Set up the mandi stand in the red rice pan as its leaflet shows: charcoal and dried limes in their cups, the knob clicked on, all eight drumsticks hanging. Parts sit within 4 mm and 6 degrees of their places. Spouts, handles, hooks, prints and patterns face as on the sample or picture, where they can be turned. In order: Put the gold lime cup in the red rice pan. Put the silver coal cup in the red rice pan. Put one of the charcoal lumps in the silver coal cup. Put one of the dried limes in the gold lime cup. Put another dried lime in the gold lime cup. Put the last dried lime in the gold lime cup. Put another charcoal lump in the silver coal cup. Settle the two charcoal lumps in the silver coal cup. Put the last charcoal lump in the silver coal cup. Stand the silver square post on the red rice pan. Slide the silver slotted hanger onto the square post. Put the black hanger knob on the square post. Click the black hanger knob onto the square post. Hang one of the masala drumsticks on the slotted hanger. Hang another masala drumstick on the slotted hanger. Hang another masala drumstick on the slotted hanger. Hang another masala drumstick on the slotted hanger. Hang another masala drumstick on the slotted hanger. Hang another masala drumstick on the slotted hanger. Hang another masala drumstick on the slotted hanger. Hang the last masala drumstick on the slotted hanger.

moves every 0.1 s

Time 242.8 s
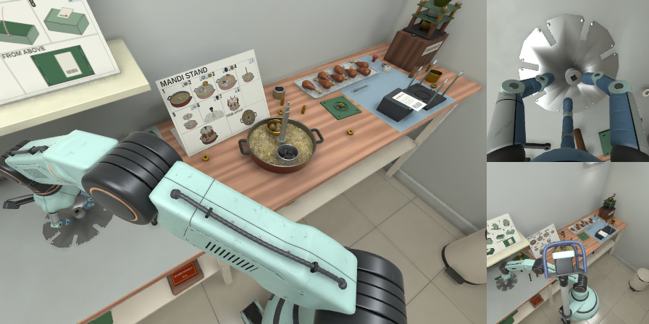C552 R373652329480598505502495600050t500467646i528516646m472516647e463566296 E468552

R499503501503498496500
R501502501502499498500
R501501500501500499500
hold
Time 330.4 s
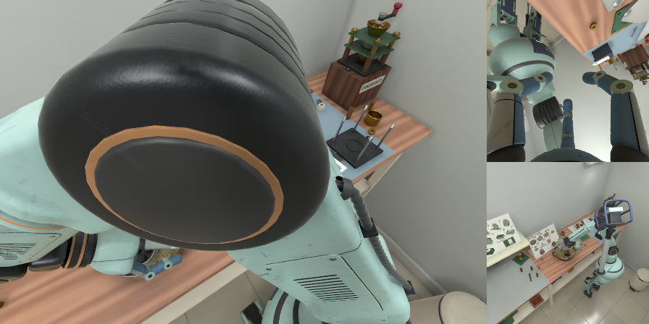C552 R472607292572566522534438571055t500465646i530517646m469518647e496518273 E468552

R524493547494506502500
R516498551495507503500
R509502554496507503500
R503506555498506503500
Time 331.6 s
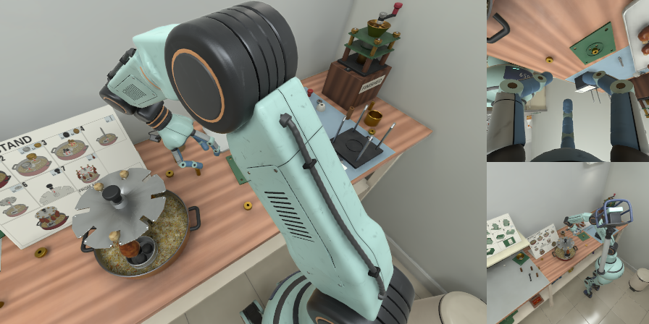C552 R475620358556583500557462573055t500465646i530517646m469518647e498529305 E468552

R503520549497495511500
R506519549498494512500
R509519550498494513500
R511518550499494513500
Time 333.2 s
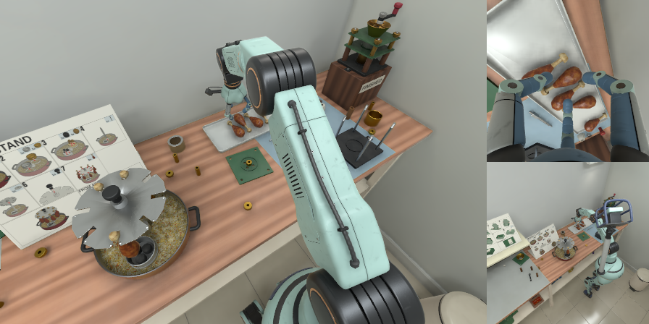C552 R495644435503597523545478587055t500465646i530517646m469518647e517555341 E468552

R505507512503498501500
R503506507
hold
R500501501
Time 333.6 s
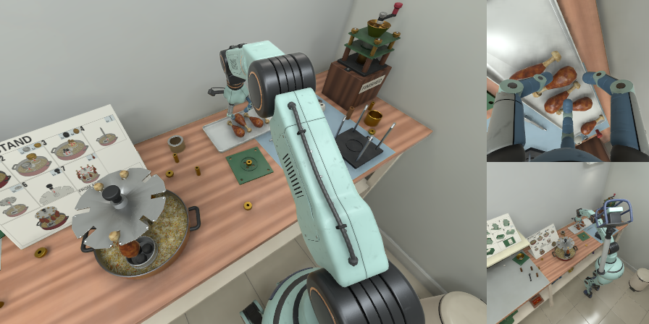C552 R496646437502597525543476587055t500465646i530517646m469518647e518558343 E468552

hold
hold
hold
R500500500
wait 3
R501507502500500501500
R503514505
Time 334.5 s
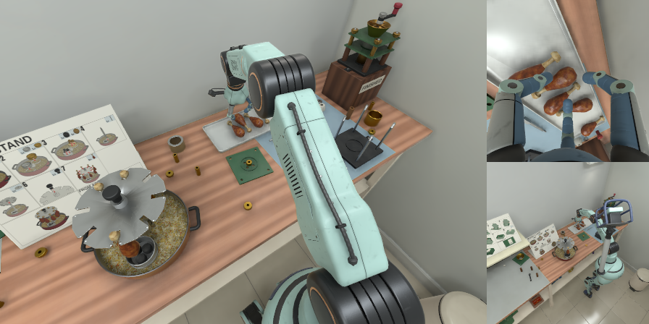C552 R497648438501597525544477587055t500465646i530517646m469518647e518559343 E468552

R503518506
R501518505
R500515504
R500512502
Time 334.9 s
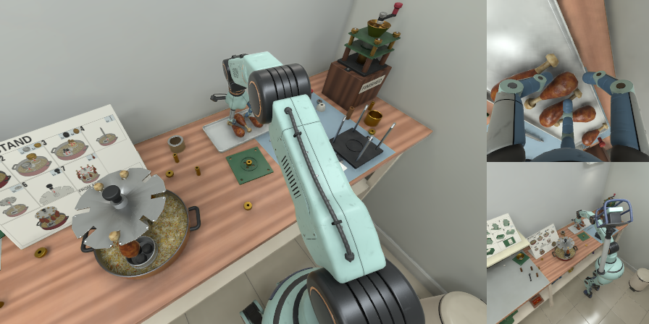C552 R497655440501597525544477587055t500465646i530517646m469518647e518564346 E468552

R500506502
hold
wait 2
Rt500505500i497498500m504498500
R500501500
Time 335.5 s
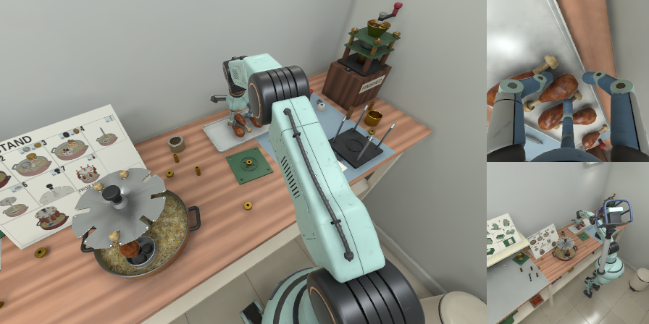C552 R497656441501597525544477587053t500466646i530517646m470517647e518566346 E468552

R500502500t500505500i497498500m504498500
R500503500t500505500i497498500m504498500
R500502500t500505500i497498500m504498500
R500501500t500505500i497498500m504498500
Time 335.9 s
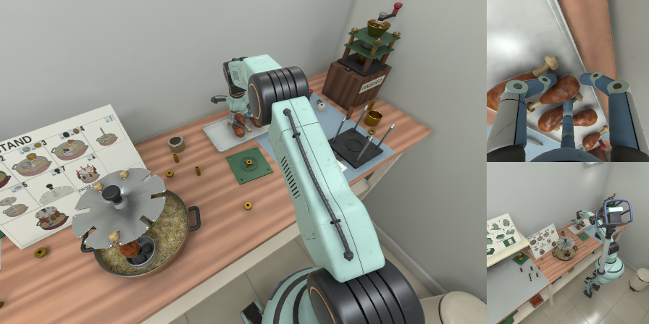C552 R497657441501597525544477587043t500472647i526515646m474515647e518566346 E468552

Rt500499500i497498501m499500500
Ri497498501
R500501500i496498501
Ri495498500
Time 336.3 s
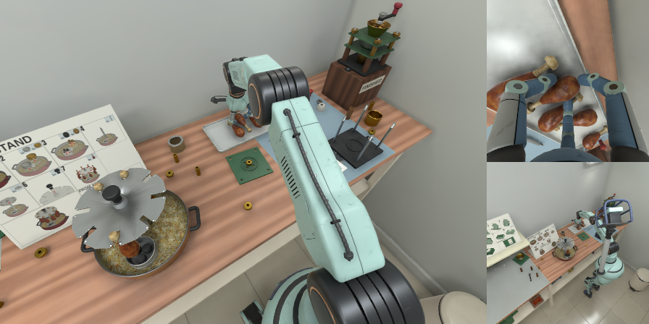C552 R497657441501597525544477587042t500471647i523513647m474516647e518566346 E468552

Rt500503499i496498498m503498499
Rt500508498i491495496m510494497
Rt500507498
R500497500t500507498i491495496m510494496
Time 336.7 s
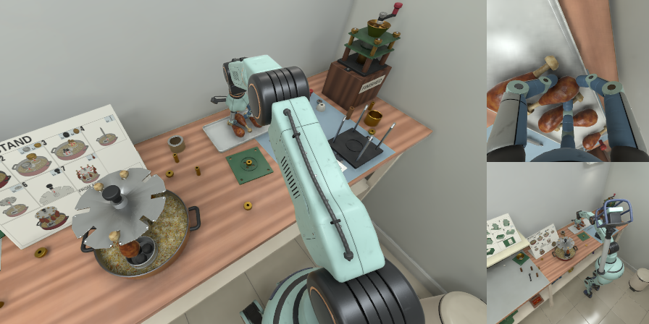C552 R497657440501597525544477587037t500473646i520511646m475515646e518566346 E468552

R500493499t500508497i489494495m511493496
R502486497499501500500t500509497m512493495
R504480493497502500500
R507476483492504499500t500509497i489494495m513493495
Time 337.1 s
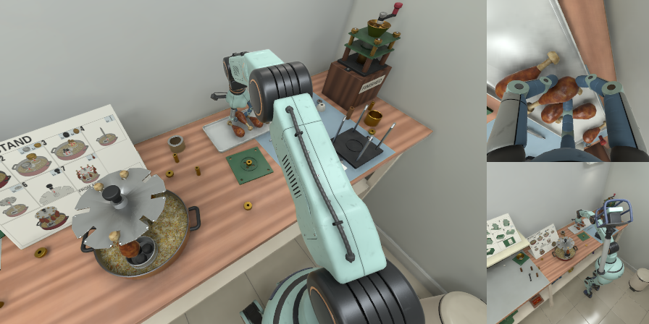C552 R498652439501597523545478587036t500474646i519511646m475514646e519562345 E468552

R509474474488507499500t500511496i487493494m515492494
R506476465486508498500t500512495i485492493m516491493
R501480458484508497500t500513495i484491492m517490492
R496484454484509497500
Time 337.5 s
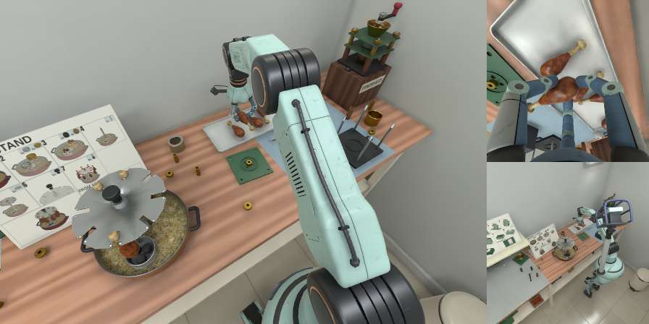C552 R500642424505600504554494584035t500474646i519511646m476514646e519555341 E468552

R492487452484509497500
R489489450484508496500
R488492451485507496500
R487493450485507496500
